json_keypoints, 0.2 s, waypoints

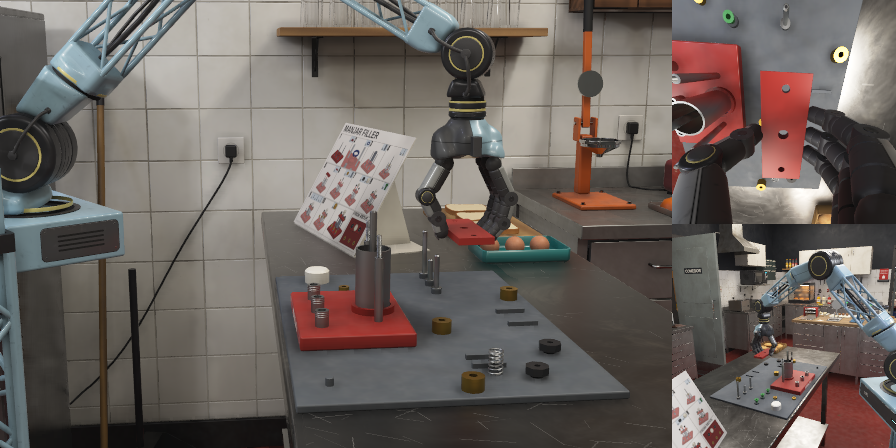R 562 -565 177, 0 -1 -100, 83 -55 1, 52, tips 0 -40 175, 30 36 178, 0 36 178, -30 36 178. Base. Camera -505 -1506 465, 63 75 -20, 77 -64 0
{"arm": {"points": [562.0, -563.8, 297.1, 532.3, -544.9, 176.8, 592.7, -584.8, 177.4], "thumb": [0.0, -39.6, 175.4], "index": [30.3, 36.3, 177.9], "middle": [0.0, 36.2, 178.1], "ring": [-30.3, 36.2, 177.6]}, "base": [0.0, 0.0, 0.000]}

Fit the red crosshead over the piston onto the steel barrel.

{"arm": {"points": [534.8, -545.4, 339.5, 510.6, -529.9, 219.5, 558.6, -561.6, 219.5], "thumb": [0.0, -20.4, 170.5], "index": [30.3, 25.4, 175.8], "middle": [0.0, 25.3, 176.1], "ring": [-30.3, 26.3, 175.6]}, "base": [-0.1, 0.0, 0.000]}
